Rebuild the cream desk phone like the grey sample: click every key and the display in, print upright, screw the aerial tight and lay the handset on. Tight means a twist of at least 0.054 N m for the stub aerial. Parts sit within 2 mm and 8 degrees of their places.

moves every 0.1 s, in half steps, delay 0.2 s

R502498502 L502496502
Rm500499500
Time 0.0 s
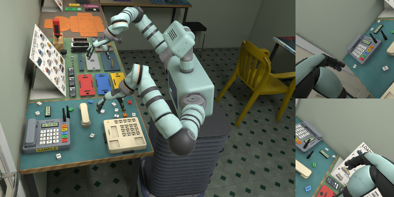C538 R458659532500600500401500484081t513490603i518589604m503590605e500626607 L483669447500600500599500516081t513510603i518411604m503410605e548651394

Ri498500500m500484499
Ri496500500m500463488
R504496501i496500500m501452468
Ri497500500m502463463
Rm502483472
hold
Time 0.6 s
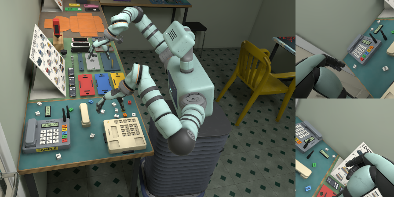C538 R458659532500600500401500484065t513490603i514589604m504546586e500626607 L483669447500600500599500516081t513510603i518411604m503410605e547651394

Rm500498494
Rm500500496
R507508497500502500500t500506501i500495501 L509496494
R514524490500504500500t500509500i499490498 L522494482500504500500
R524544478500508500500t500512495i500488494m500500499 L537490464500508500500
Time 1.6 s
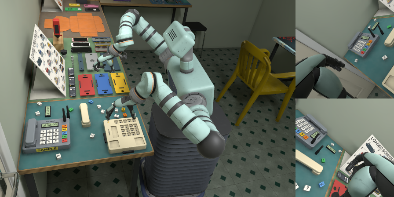C538 R466677523500600500400500496032t513508594i513569592m505537562e495628601 L496667433500600500600500506081t513510603i518411604m503410605e571648391

R544596457498522500500t500502499i500497499m500499500 L542486457500510500500
R545596455500522500500t500505498i501493498m500500499 L528492469e536502513
R542588459500520500500t501514496i502487496m500500498 L517494483498502500500
R539574464498514502500t500501499i500499500m500500501 L509496494
R531556475498510502500t501505499i501494499m500500499
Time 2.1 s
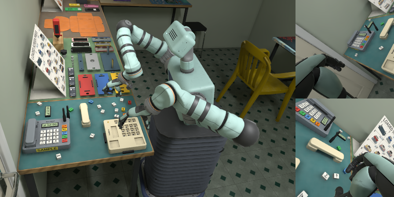C538 R479704510500600501402500518020t513516591i514561591m505536562e486636577 L508664420499600501600501497081t513510603i518411604m503410605e599641399

R521540484500506500500t500494501i499507502m500500501e493534462
R514522492t500496501m500500501
hold
R502498500498500500500
hold
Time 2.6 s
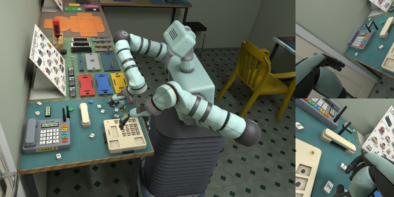C538 R485717504500600500403499524018t514518590i514561591m505536562e484645562 L509664420499600500600501497081t513510603i518411604m503410605e601640400

hold
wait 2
R503494505 L503494505
L503492507
L503494505
hold
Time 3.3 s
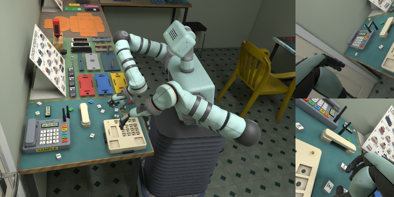C538 R485717504500600500403500524020t513517590i514562591m505536563e484645563 L509664420500600500600500497081t513510603i518411604m503410605e601640400

hold
R501512504t500497500i500502500
R501530506t500496500i500504500
R501548506500498500500
R501558504
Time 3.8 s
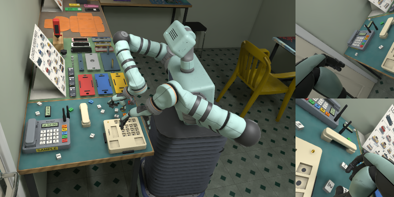C538 R485719504500600500403500524022t513516590i514563591m505536563e484645562 L509664420500600500600500497081t513510603i518411604m503410605e600640400

R502548502500498500500
R502532502i499500500e501510486
R502514502
R502500502
hold
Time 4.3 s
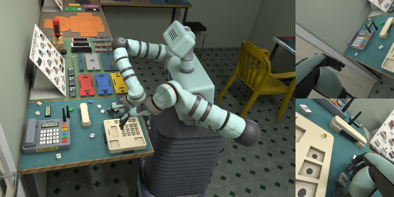C538 R485732505500600500403500523026t514513590i513566591m505536563e482652559 L509664420500600500600500497081t513510603i518411604m503410605e600641400

hold
R502498502
R502500502
R502502502
R502504502
R502504502
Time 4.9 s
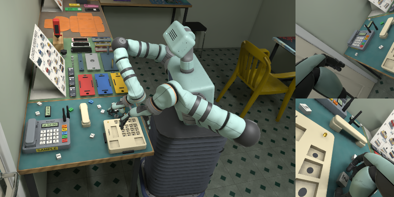C538 R485732505500600500403500523025t514513590i513566591m505536563e482652559 L509664420500600500600500497081t513510603i518411604m503410605e600641400

R502504502
R502506502i500500501
R502498502
hold
hold
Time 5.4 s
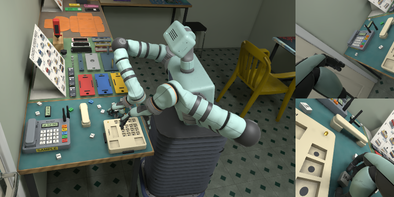C538 R485733505500600500403500523026t514513590i513566591m505536563e482653559 L509664420499600500600500497081t513510603i518411604m503410605e600641400

R502498502
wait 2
R502494502t500504500i500496500
R502490500t500502500i500498500m500500499
Rt500505499i501495498m500500498
R502496502t500508498i501492497m500500497
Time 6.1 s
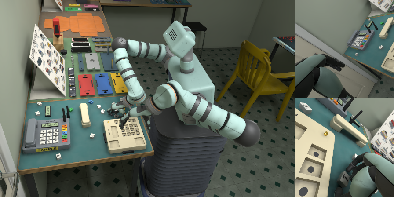C538 R485732505500600500403500523023t514514590i513564591m505536563e482652559 L509664420500600500600500497081t513510603i518411604m503410605e600641400

Rt500502500i500496500m500500501
Rt500501501i500497502
Rt501501501i500497502m500500502
hold
Rt501504500i501495500
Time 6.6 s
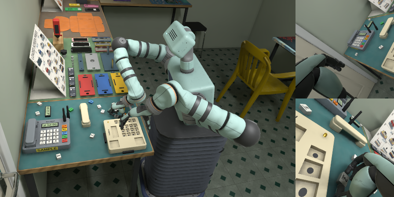C538 R485732505500600500403500523016t514519590i514558591m505536562e482652559 L509664420500600500600500497081t513510603i518411604m503410605e600641400

Rt500504500i500495500
Rt500502500i500499500
Rt500503499i501497498m500500499
Rt500507497i501493496m500500497
Rt501509496i502490495
Rm500500497
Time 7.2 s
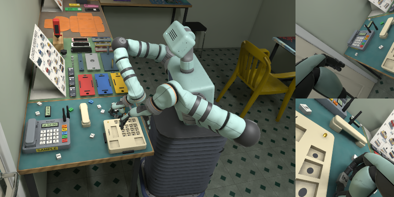C538 R485732505500600500403500523011t514522591i515555592m505536562e482652559 L509664420500600500600500497081t513510603i518411604m503410605e600641400

Rt501510496i502490495m500500497
hold
Rm500500497
R502494502500498500500
R502478502498496500500
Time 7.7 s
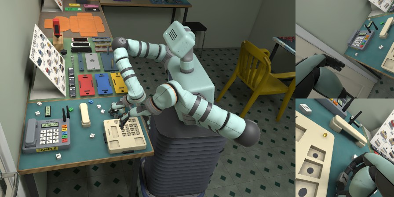C538 R485732505500600500403500523010t515523590i515554591m505536557e482652559 L509664420500600500600500497081t513510603i518411604m503410605e600641400

R499458504496490499500m500500498
R497444508494474497500
R492438511491460496500
R483442517489452494500i502489496m500501498
R476450522491448492500
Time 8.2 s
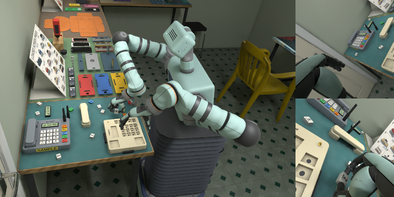C538 R484722505502600497400502508010t515523590i515554591m505536554e483647565 L509664420499600500600501497081t513510603i518411604m503410605e600641400

R469458525492448490500
R464464528490448490500
R459472533492448490500
R455478534492450488500
R455484534494454489500
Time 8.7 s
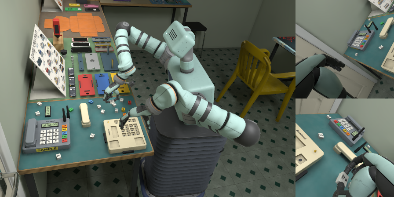C538 R475710512514599492412509454010t515523590i516554592m505537553e485646599 L509664420499600500600501497081t513510603i518411604m503410605e600641400

R457490533496460491500
R465494526495470493500
R474496520497480495500
R488496512498490498500
hold
